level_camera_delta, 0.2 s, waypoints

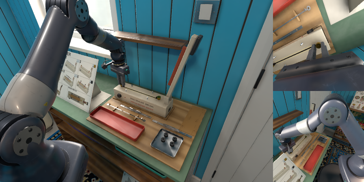R -116 496 768, 0 100 0, -72 0 69, 19. Base. Camera 600, -3 59 81, 100 6 0

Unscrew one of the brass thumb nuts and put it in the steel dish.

R500501500500499500496 B500500500
